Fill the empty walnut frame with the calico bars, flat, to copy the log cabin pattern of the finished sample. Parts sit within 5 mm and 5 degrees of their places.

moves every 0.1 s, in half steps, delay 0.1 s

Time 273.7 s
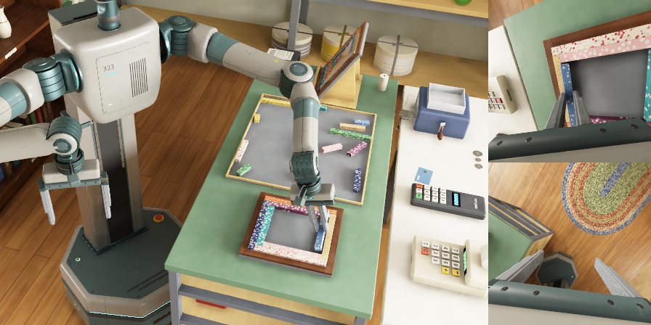C540 R408769512500600500402500478128e324717512 L576822561531595498408531525018e552740646

hold
L498506499487500504500
L497514496474500507500
L497514501474500507500
L499510506
L501502507496502500500
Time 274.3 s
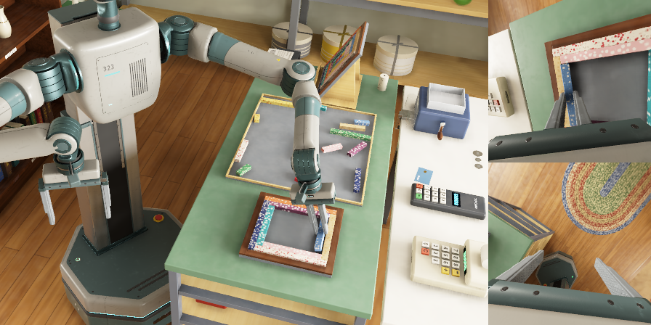C540 R408769512500600500402500478128e324717512 L576824560528595488407530522018e554742651

L502506505503500499500
L500512504508500497500
L500516504510500498500
L500516504508500497500
L500512504508500497500
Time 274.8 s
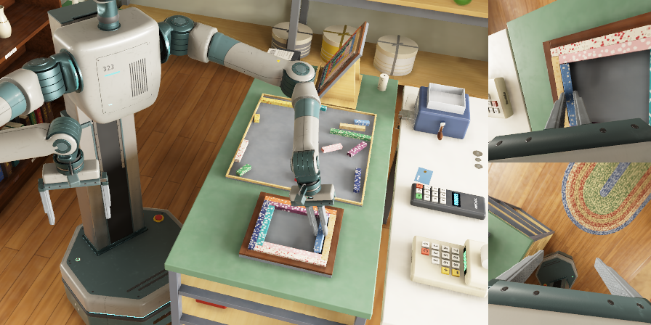C540 R408769511500600500402500478128e324717512 L576826560529595490407530523018e554742651

hold
L500502504503500499500
hold
hold
L502500505500500500511
hold
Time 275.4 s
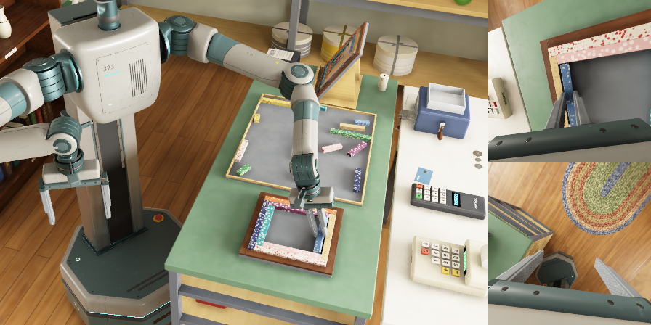C540 R408769512500600500402500478128e324717512 L576827560530595492408531524018e553743649

hold
hold
L503496499
L511492496
L515490497
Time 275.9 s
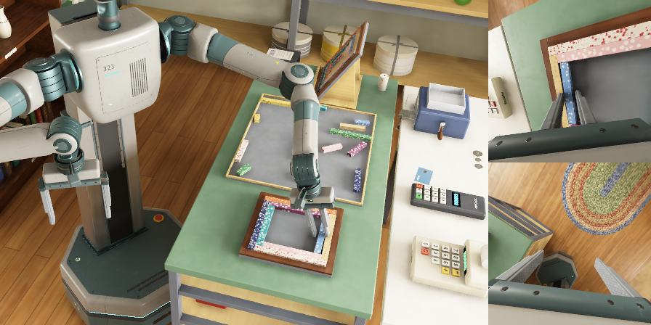C540 R408769512500600500402500478128e324717512 L576828561530595493408531524029e553743649

L513492497
L504496500
L492498503
L493484510
L500460518
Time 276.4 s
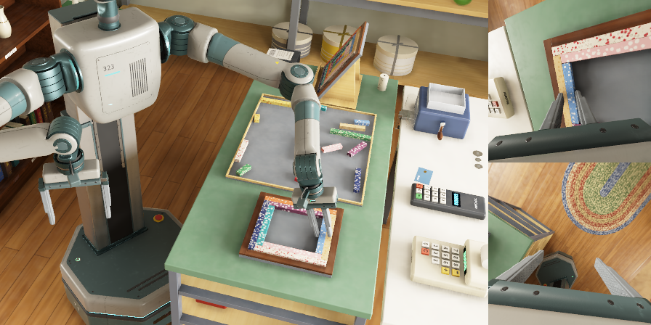C540 R408769512500600500402500478128e324717512 L577827560530595492408531524029e552743648

L521436538497494501500e519462532
L540426563495486504500
L558432588494476508500
L570444610493466510500
L573460620492458512500
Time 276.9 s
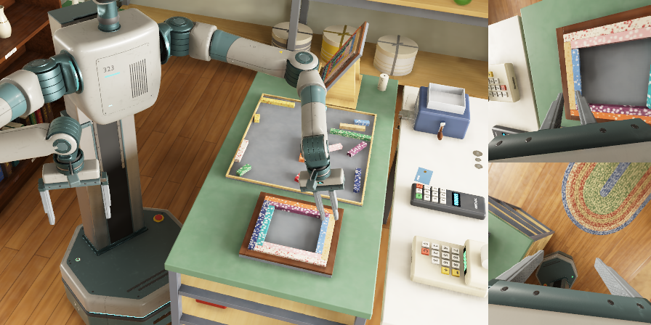C540 R408769512500600500402500478128e324718512 L583815570528596493406529515029e557736657

L574476627491454513500
L572488633491452513500
L568496636491452513500
L565496636492452512500
L560498638492454512500
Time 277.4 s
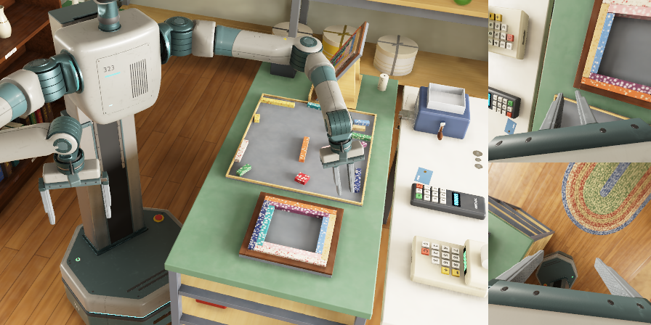C540 R408769512500600500402500478128e325718512 L598811596522597494404521482029e561735680

L555498638494454512500
L551500643495452511500e498492593
L548500643496452512500
L543498645496452512500
L538498645496452512500
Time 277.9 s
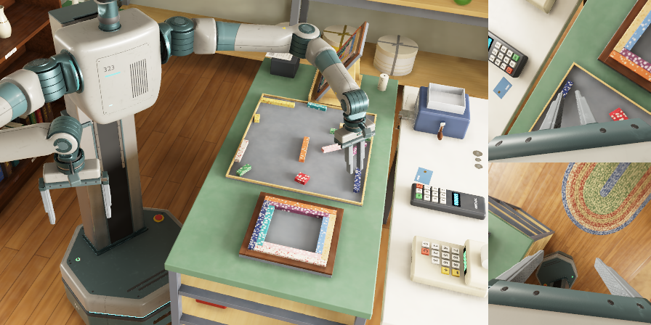C540 R408768512500600500402500478128e325718512 L609811624516599496414512451029e561734701

L533498647496452512500
L529498650497452510500
L525498650497452510500
L520498650499452511500
L516500649499452511500
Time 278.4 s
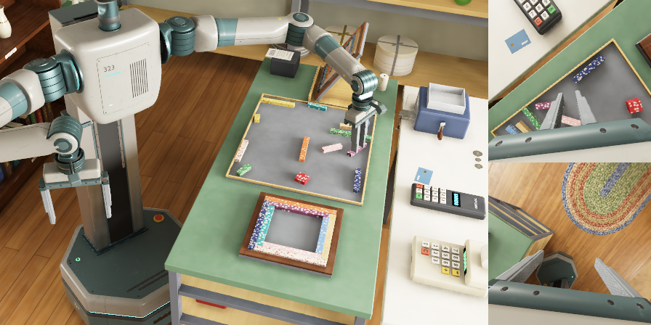C540 R408768512499600500402500478128e325718512 L615812654509600497434504425029e557733721

L512508649502452510500
L507518649502452510500
L503528640502454510500
L501540626501458507500
L498548600502468505500
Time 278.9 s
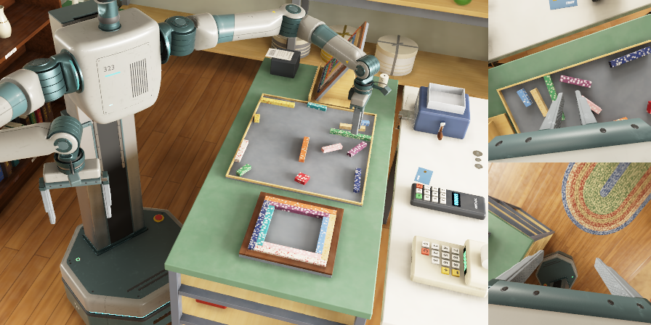C540 R408768512499600500402500478128e325718512 L617815684502600499463500407029e551733736

L498550571
L498542539
L497524519
hold
L497500501500500500500
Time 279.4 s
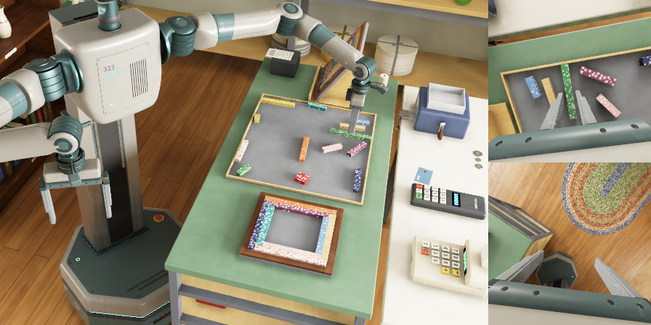C540 R408768512499600500402499478128e325718512 L617824696500600500473500404029e548734741

hold
hold
L499514502
L499528502500498500500
L499536502
L499530502
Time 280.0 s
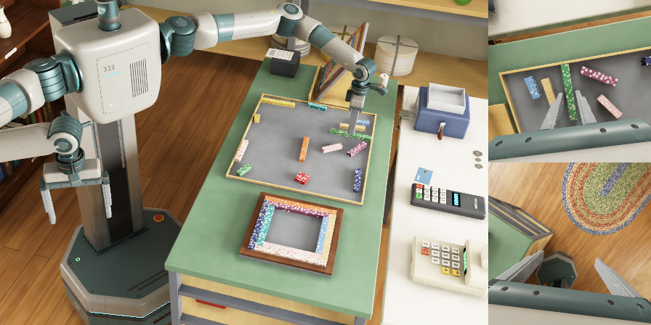C540 R408768512499600500402499478128e325718512 L617826696500600500473500404029e548735741

L499518502
L497508501
hold
hold
hold
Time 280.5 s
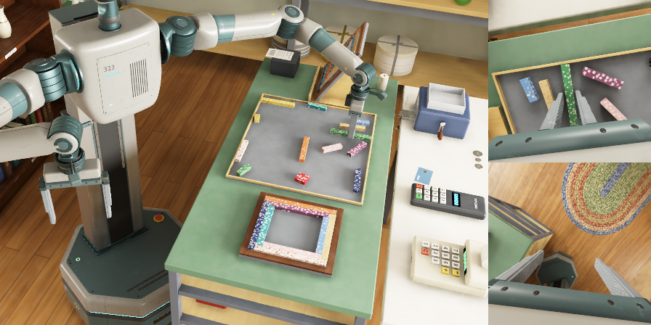C540 R408768512499600500402499478128e325718512 L617830696500600500474500403029e549736739

L497498501500500500471
hold
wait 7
L498496499
L496496498
hold
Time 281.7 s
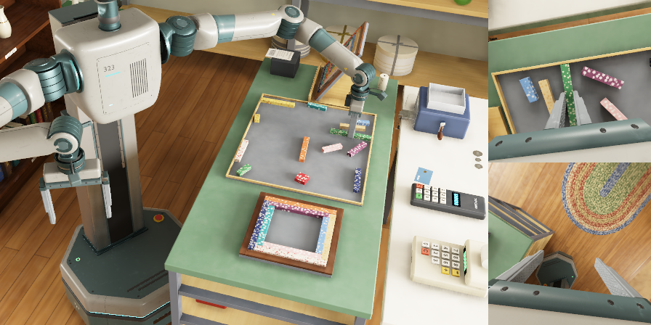C540 R408768512499600500402499478128e325718512 L617830696500600500474500403018e549736739

L495496497
hold
hold
hold
L497480501
L498462499
